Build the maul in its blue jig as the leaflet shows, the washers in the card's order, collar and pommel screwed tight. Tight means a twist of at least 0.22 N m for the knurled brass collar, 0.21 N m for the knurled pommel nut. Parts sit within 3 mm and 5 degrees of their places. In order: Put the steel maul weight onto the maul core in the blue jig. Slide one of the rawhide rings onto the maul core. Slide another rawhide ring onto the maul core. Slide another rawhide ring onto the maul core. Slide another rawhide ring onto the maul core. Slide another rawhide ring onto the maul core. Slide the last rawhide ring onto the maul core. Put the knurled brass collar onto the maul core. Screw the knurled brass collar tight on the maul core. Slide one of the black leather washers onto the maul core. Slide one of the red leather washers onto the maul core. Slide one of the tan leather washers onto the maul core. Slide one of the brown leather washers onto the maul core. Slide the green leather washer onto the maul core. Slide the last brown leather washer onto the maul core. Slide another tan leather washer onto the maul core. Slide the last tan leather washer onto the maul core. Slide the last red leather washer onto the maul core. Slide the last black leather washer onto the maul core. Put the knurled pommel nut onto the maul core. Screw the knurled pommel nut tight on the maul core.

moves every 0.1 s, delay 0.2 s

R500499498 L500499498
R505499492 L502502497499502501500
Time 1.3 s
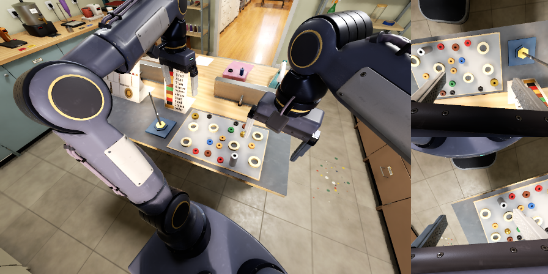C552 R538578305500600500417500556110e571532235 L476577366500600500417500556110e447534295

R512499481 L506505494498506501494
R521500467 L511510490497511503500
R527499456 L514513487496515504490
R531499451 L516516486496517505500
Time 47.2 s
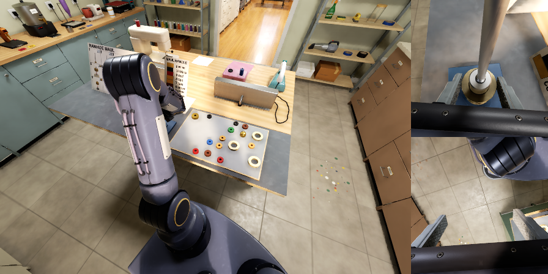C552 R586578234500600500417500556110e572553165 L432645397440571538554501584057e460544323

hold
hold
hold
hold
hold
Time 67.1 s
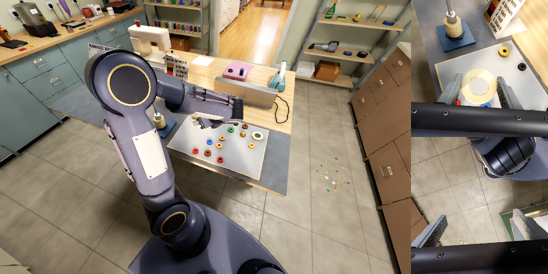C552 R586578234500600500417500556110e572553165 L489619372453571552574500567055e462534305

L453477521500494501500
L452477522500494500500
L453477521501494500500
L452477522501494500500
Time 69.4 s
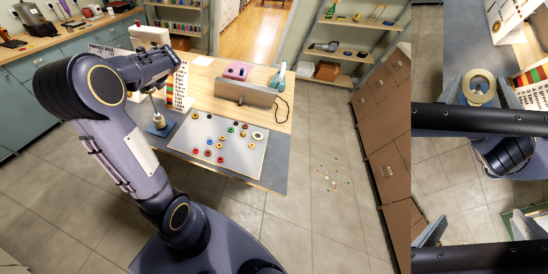C552 R586578234500600500417500556110e572553165 L432597397441571539555500584055e451535301

L499513499
L499524499
L500535500
L500546500
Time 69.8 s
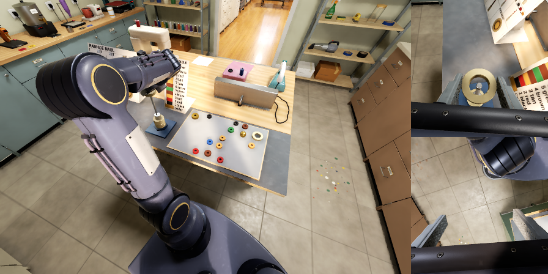C552 R586578234500600500417500556110e572553165 L432602397441571539555500584055e452535302

L500551499
L500551499500500500500
L500547499
L500538499
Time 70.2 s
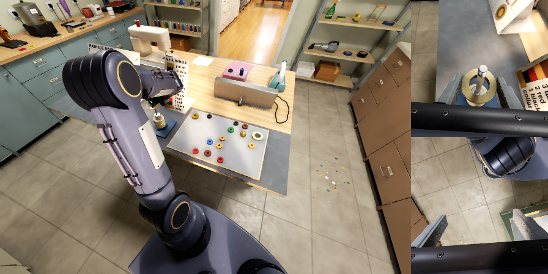C552 R586578234500600500417500556110e572553165 L432621397441570539555500584055e455537309

L500528499
L500522499
L500519499500500500515
L500511499500500500514
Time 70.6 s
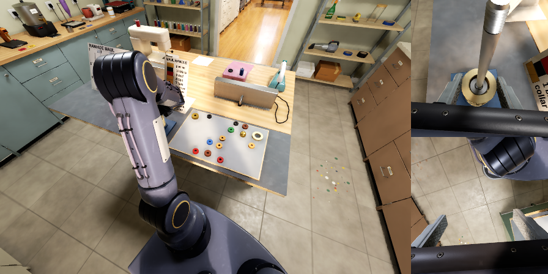C552 R586578234500600500417500556110e572553165 L432636397441570539555500584055e460540318

L500504499
hold
hold
hold
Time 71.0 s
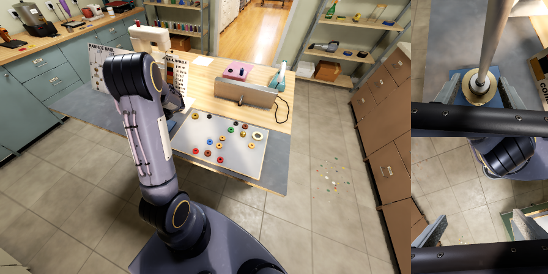C552 R586578234500600500417500556110e572553165 L432641397441571539555500584069e462542321

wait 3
L510498493
L522498486
L536498481500501500500
L544499482500502500500
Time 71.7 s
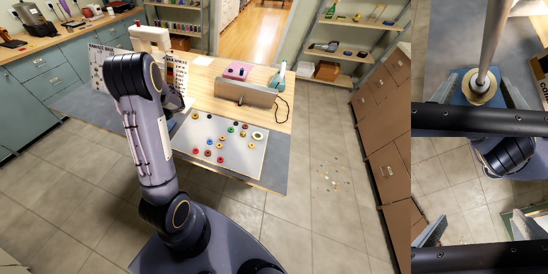C552 R586578234500600500417500556110e572553165 L433640396441571539555500584069e462542321

L550500485500504500500
L554502489500505500500
L554503492500505500500
L556504493500505500500
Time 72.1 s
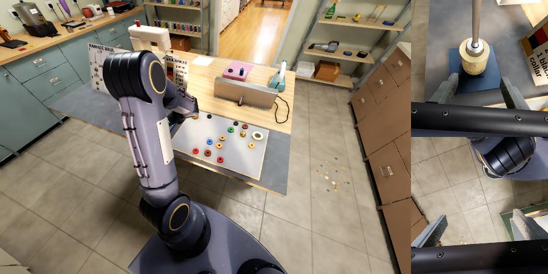C552 R586578234500600500417500556110e572553165 L451640390442570541558500582069e465540318

L556504493500506500500
L556503493500506500500
L556503492500505500500
L554503493500505500500
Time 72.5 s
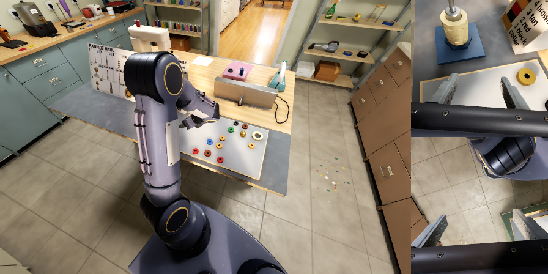C552 R586578234500600500417500556110e572553165 L473641387445570545564500577069e474541320

L554504493499506499500
L555504493500506499500
L555503493500506500500
L555503493500506500500
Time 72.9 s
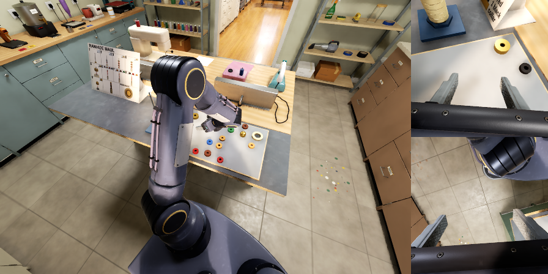C552 R586578234500600500417500556110e572553165 L496643385449570549569500572069e486544322

L556503493500506500500
L555503492500505500500
L555503492500506500500
L554503493500506499500
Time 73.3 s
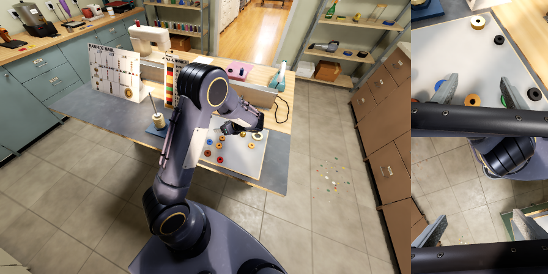C552 R586578234500600500417500556110e572553165 L520644382453570553575500566069e498548323

L555503493500506499500
L554503493500505500500
L556503492500506500500
L551503493500506499500
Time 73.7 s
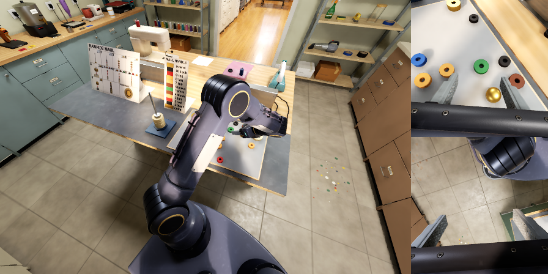C552 R586578234500600500417500556110e572553165 L542646380457571557580500560069e511555323

L544503494500505499500
L534502496501504500500
L518501498
L505499499
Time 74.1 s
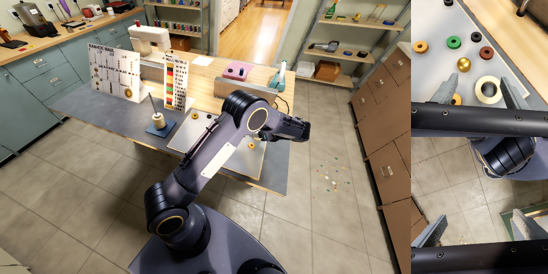C552 R586578234500600500417500556110e571553165 L564647377462571559584500554069e523564321

L498499500500500499500
L498499500
L498500501
L496504505
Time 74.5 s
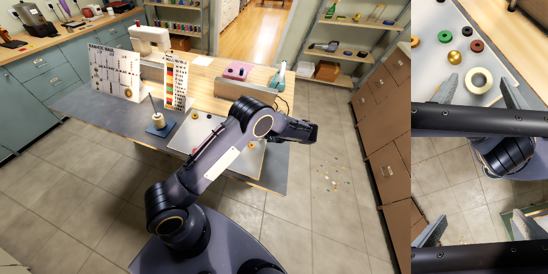C552 R586578234500600500417500556110e571553165 L569648376463570561585500552069e527567320

L494510508
L492515510
L493518509499500499495
L495519506
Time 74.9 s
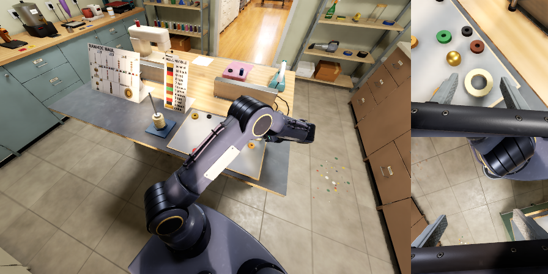C552 R586578234500600500417500556110e571553165 L568650378463571560585500552069e526568321

L497516502
L498509500
hold
L499500500
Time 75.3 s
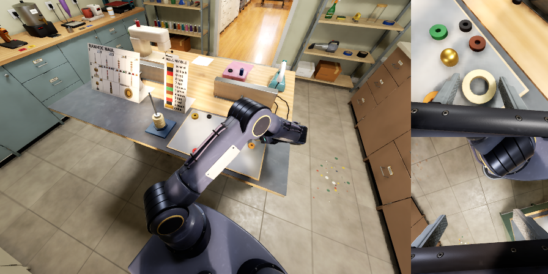C552 R586578234500600500417500556110e571553165 L566658381463571560585500552064e527571323

L499500500500500500460
L499499500500500500460
L499499499500500500490
L499499499500500500490
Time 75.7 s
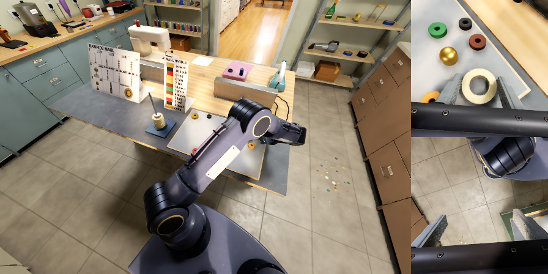C552 R586578234500600500417500556110e571553165 L566658381463571560585500552057e527572323

L499499500500500500490
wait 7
L498499499
hold
L498499500
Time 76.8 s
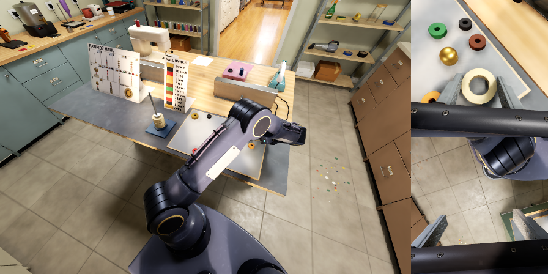C552 R586578234500600500417500556110e571553165 L566658381463571560585500552057e527572323

hold
hold
L497487500
L492475500
L477469502500498499500
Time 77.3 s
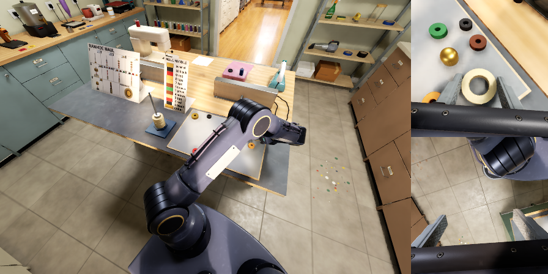C552 R586578234500600500417500556110e571553165 L566658381463571560585500552057e527571323

L461471505500496500500
L451473507500495500500
L448475507500495500500
L447477507500495500500
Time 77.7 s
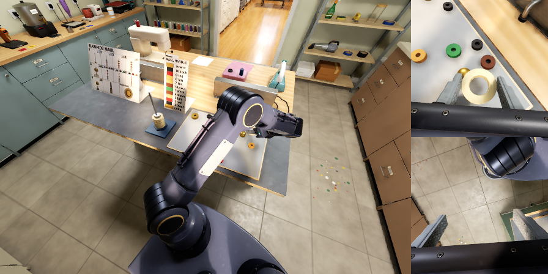C552 R586578234500600500417500556110e571553165 L555646382462571559584500555057e519562323

L447477507500494501500
L448477507500494501500
L448477507500495500500
L448477506500495500500
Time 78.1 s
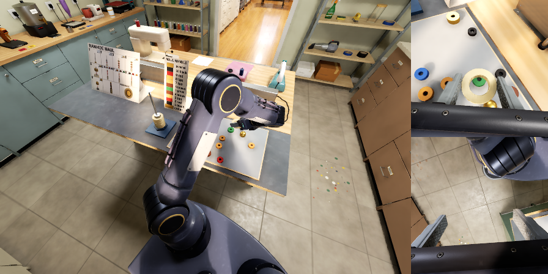C552 R586578234500600500417500556110e572553165 L534636385457571556579500561057e504550322

L446476506500495500500
L449477506500495500500
L447477507500495500500
L447477506500495501500
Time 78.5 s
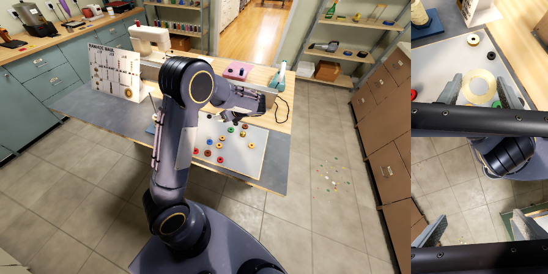C552 R586578234500600500417500556110e572553165 L513627388454571553575499566057e489543319

L448477506500495501500
L449477506500495500500
L447477507500494500500
L448477506500494500500
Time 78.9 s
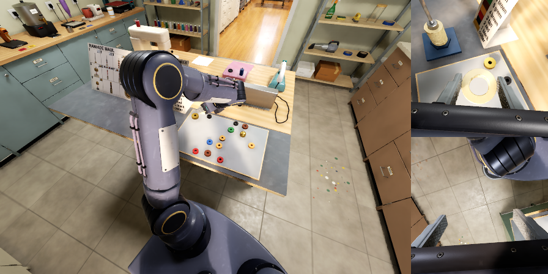C552 R586578234500600500417500556110e572553165 L491618390450571549570500571057e474538314

L449477506500495500500
L447476506501495500500
L448477507501495500500
L449477507500495501500
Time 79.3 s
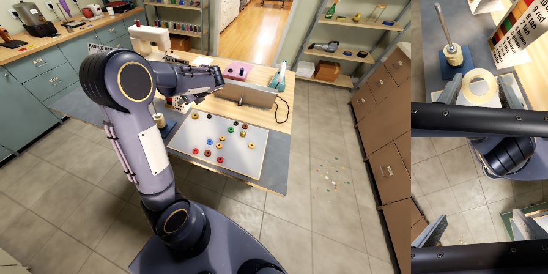C552 R586578234500600500417500556110e572553165 L470609393447572545565500576057e462535308

L449478506500495501500
L448481506500495500500
L448486506500495500500
L455493505500496500500
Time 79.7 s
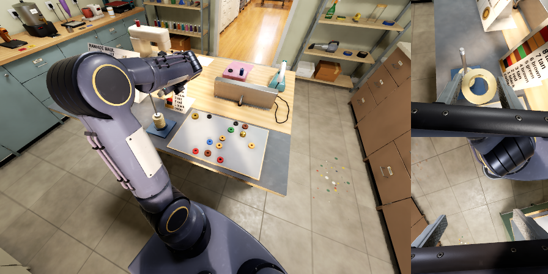C552 R586578234500600500417500556110e572553165 L449600395443571541559500581057e454535302

L467499504501497500500
L481501502
hold
hold
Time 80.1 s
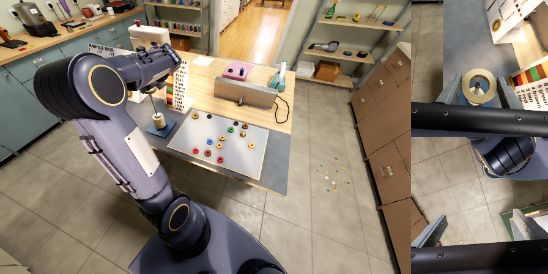C552 R586578234500600500417500556110e572553165 L432597397441571538554499584057e452535301

hold
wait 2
L501500499
hold
hold
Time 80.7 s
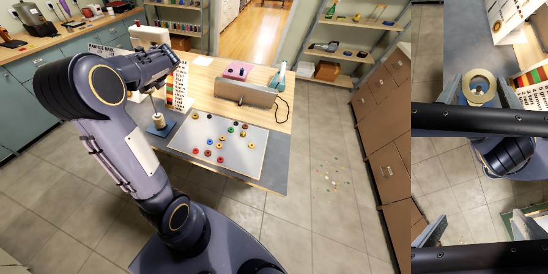C552 R586578234500600500417500556110e572553165 L431597397441571539554499584057e451535301

hold
L500500500499500501500
L501502500
L501506500
L500511499
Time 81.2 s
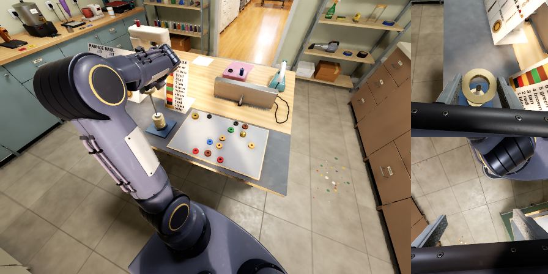C552 R586578234500600500417500556110e572553165 L432598397441571538555500584057e452535301

L499520499
L500528499
L500538500
L500546500
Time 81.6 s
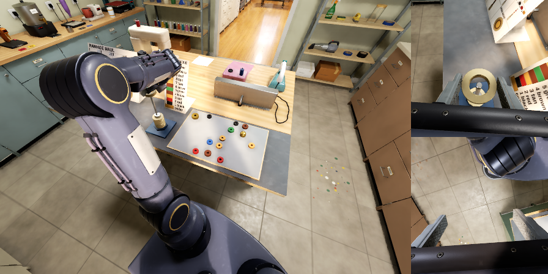C552 R586578234500600500417500556110e572553165 L432603397441571538554501584057e453535303

L500548499
L500547499
L500539499
L500532499
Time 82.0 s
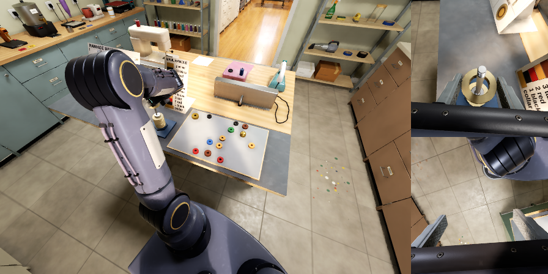C552 R586578234500600500417500556110e572553165 L432623397441571538554501584057e458538312

L500522499
L500516499500500500515
L500509499500500500512
hold
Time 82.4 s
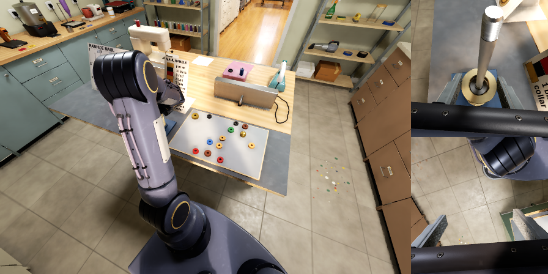C552 R586578234500600500417500556110e572553165 L432635397441571538554501584057e461540318

hold
hold
hold
hold
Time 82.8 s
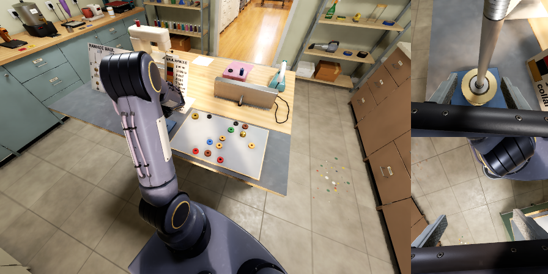C552 R586578234500600500417500556110e572553165 L432637397441571538554501584069e462541319

hold
L510498493
L522498489500500500503
L537501495500502500500
L545506506500504500494
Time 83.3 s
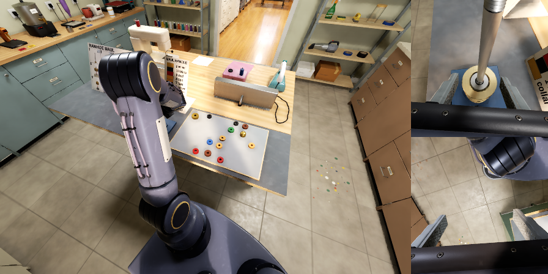C552 R586578234500600500417500556110e572553165 L436637395441571538555501584069e463540318

L550510516500505500500
L549511521500506500488
L548512523500506500500
L549512523500507500496
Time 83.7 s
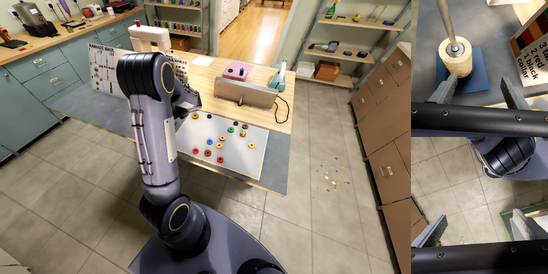C552 R586578234500600500417500556110e572553165 L453640400443571541559501581067e468542322

L549512523501507500500
L546511522501506500500
L541510519500505499500
L530508514500504499500
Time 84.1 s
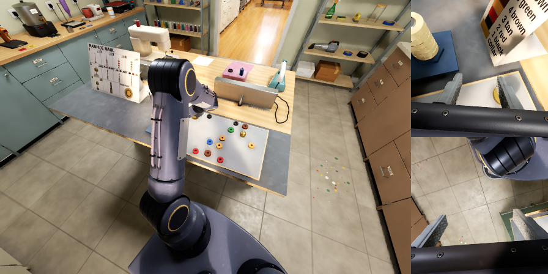C552 R586578234500600500417500556110e572553165 L473645409446570547566501575056e479548330

L515504507
L504500502500501500503
hold
hold
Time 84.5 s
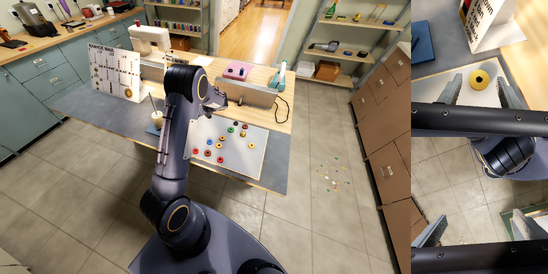C552 R586578234500600500417500556110e572553165 L483648415449571549569501572056e486554335

hold
L499500499501500500495
hold
hold
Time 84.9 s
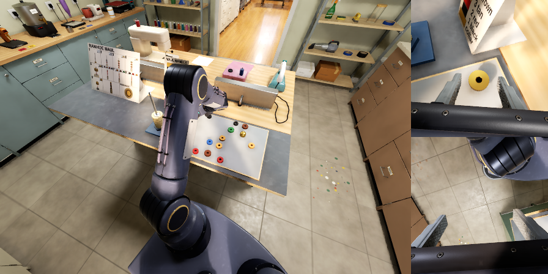C552 R586578234500600500417500556110e572553165 L483647415449571549570501572059e486554335

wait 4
L499498499
hold
hold
hold
